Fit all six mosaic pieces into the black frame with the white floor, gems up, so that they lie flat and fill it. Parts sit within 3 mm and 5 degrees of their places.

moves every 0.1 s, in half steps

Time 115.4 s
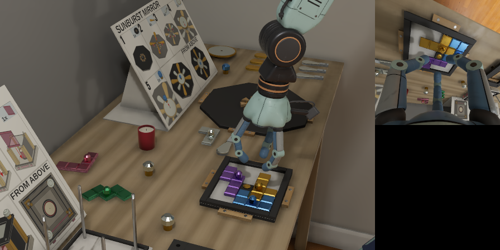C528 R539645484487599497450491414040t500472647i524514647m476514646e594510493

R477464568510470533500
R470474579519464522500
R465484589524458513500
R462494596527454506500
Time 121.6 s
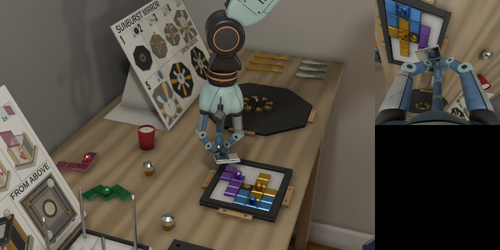C528 R520645491500600500423500563010t500488646i511506646m488507646e579519494

R503514449500564500500
R502520453498554500500
R501526462498544500500
R501526478498528500500
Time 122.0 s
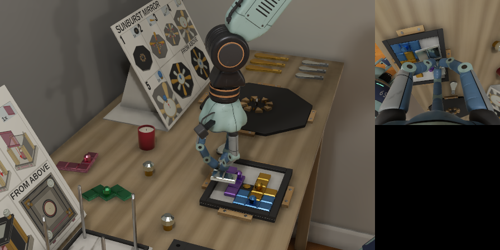C528 R520649481500600500455500589010t500488646i511506646m488507646e577522490

R501520492500512500500
R502512498500504500500t500507496i491494495m508494495
R500504498
hold
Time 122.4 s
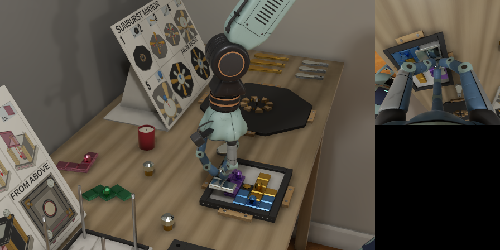C528 R520652480500600500461500592011t500487646i511506646m487507646e575523489

hold
hold
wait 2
R498510500498498500500
R498518502496496501500
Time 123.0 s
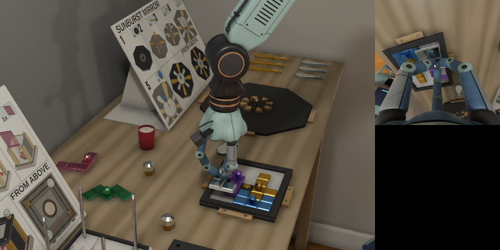C528 R520653480500600499460501592011t500487646i511506646m487507646e574523489

R498522502
R500520500
R500516500
R500512500
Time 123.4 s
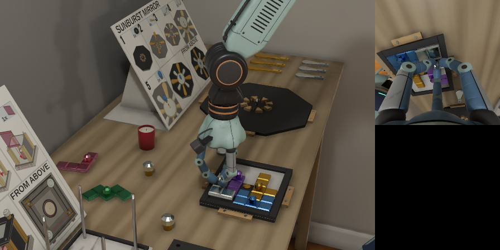C528 R520657480500600498459502591011t500487646i511506646m487507646e572526489

R500512500
R500510500
R500508500
R500506500
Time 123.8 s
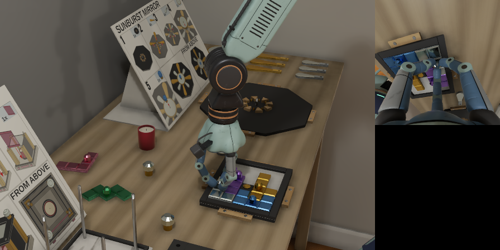C528 R520659480500600498459502591011t500487646i511506646m487507646e570527489

R500504500
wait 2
R500500500t500504499i496497498m505498498
Rt500499500i499500500m501500500
Rt500498500i502501500m498501500
R500500500t500496500i503502500m496502500
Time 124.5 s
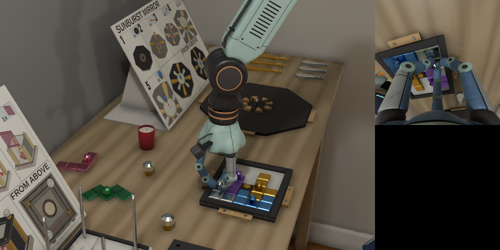C528 R520660480500600498459502591015t500485647i512507647m486508646e570527489

Rt500496500i504502500
Ri504502500
Rt500498500
R500498500t500495500i505503500m496503500
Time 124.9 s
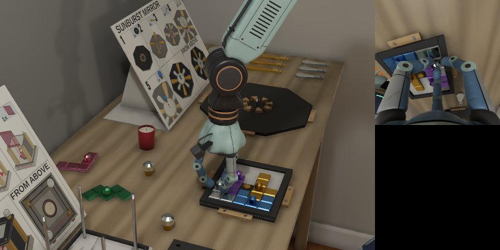C528 R520660480500600498459502591022t500481647i516509647m483509646e570527489

R500486500t500491500i508505500m493505500
R500470500500498500500
R500444500500496502500
R500422502501492506500
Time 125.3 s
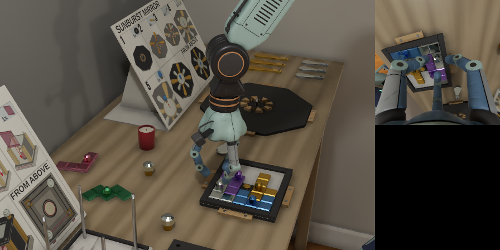C528 R520651480498600498457501590039t500473647i523514647m477514646e575523490

R499402506500488514500
R497392508499482524500m499500500
R496392513500478532500
R492396519501476538500
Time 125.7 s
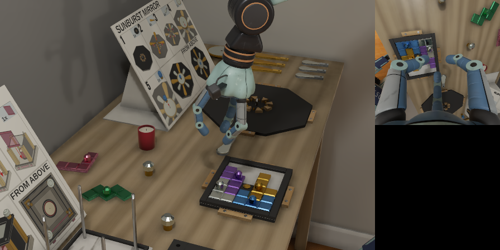C528 R518627482478598496445491583040t500472647i524514647m476514646e594510492

R484410532505478540500
R476422544511480539500
R465450555514484532500
R458476566516486528500
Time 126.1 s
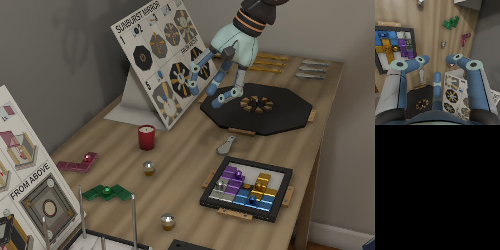C528 R512613493453588499439469573040t500472647i524514647m476514646e609505495

R456492566515490520500
R462498560514496514500
R473500542511498507500
R483502526
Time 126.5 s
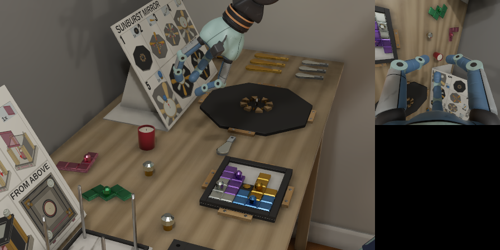C528 R504612504446584504439458567040t500472647i524514647m476514646e606506496

R494502513502500502500
R499500506
hold
hold
hold
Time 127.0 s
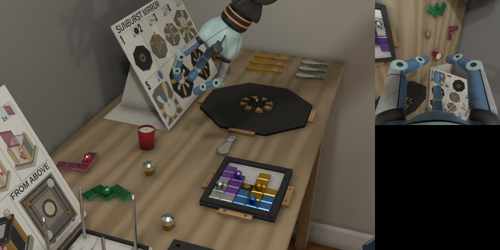C528 R504613505445584505439457567040t500472647i524514647m476514646e605506497

B501502499
B502505498
B503508496
B504511494
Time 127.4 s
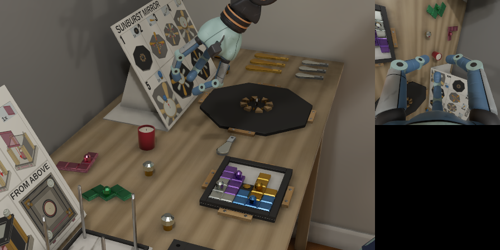C528 R503612504445584505440457567040t500472647i524514647m476514646e604506495

B505514493
B507517492
B508520490
B509523488
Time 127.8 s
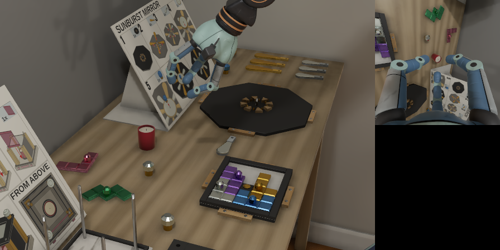C528 R500612500446584506442457569040t500472647i524514647m476514646e601506488

B510525487
B511527487
R498500500 B512530486
B513533484
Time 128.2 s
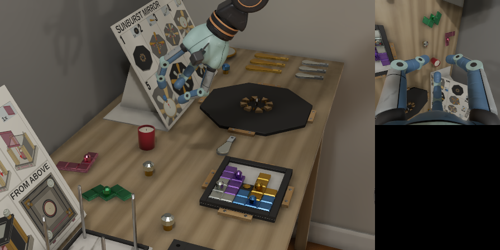C528 R495612494446584509445457571040t500472647i524514647m476514646e596506478

B513534482
B514535482
B515536482
B515537482
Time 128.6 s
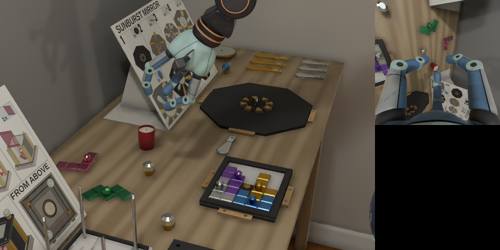C528 R489612485446584512448457574040t500472647i524514647m476514646e588506464

B515538481
B515539480
B516539480
B516539480
